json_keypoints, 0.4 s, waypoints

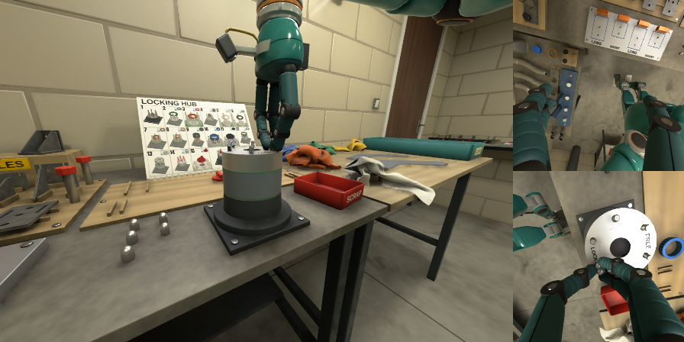R 364 -256 999, 0 0 -100, 93 -37 0, 1, tips 0 -10 145, 12 8 147, -12 7 146. L 339 403 1262, 0 0 -100, 0 -100 0, 126, tips 0 75 145, 12 -74 147, -12 -74 147. Base. Head -40 15. Camera 175 -60 1021, 74 -62 -26, -64 -77 0
{"right": {"points": [363.4, -256.2, 1119.0, 354.2, -252.3, 999.0, 373.3, -259.9, 999.0], "thumb": [0.0, -10.3, 145.3], "index": [11.5, 7.6, 146.8], "middle": [-11.5, 7.1, 145.9]}, "left": {"points": [338.9, 403.1, 1382.5, 339.3, 330.1, 1262.5, 339.3, 476.2, 1262.4], "thumb": [0.0, 75.1, 145.4], "index": [11.5, -74.0, 146.6], "middle": [-11.5, -74.0, 146.6]}, "base": [0.0, 0.0, 0.000], "head": [-0.698, 0.262]}

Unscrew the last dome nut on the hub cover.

{"right": {"points": [364.2, -259.3, 1119.0, 355.5, -265.2, 999.1, 372.4, -254.5, 999.0], "thumb": [0.0, 0.0, 140.4], "index": [11.5, 0.5, 143.2], "middle": [-11.5, 0.7, 143.1]}, "left": {"points": [338.4, 402.9, 1382.9, 339.0, 329.8, 1262.9, 338.9, 475.9, 1262.9]}, "base": [0.0, -0.1, 0.000]}
